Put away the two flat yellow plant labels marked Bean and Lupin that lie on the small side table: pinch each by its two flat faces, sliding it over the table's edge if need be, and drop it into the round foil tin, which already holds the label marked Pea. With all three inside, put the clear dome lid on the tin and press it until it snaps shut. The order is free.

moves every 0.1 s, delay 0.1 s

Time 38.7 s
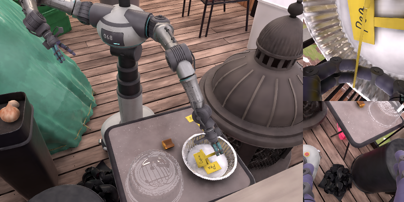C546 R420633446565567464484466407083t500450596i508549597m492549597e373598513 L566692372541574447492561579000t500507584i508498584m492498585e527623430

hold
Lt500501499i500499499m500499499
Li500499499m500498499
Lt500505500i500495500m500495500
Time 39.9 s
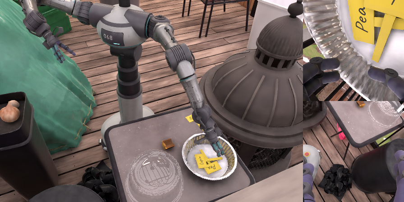C546 R420633446565567464484466407083t500450596i508549597m492549597e373598513 L566692372541574447492561579026t500520584i508482584m492482585e527623430

hold
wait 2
L498497503
L495492507
L493488510e507478504
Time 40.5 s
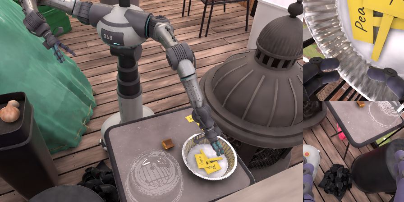C546 R420633446565567464484466407083t500450596i508549597m492549597e373598513 L566692373541574447492561579026t500519584i508482584m492482585e527621430

L493487511e504477505
L493481510e501475505
L493470508e496468507
L493463508e491465508
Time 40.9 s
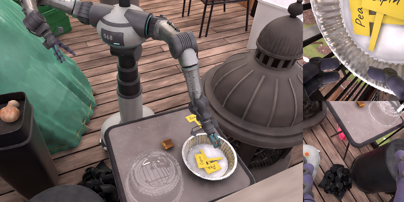C546 R420633446565567464484466407083t500450596i508549597m492549597e373598513 L563684378541574447493561579026t500519584i508482584m492482585e529611432

L494462508e487466510
L496471506e489476508
L498486503e494489504
Le498498501
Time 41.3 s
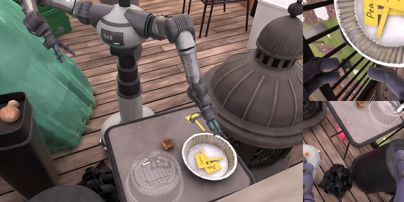C546 R419633446565567464484466407083t500450596i508549597m492549597e373598513 L560670380541574446492561579026t500519584i508482584m492482585e525597436

hold
hold
hold
L500505513506513504500
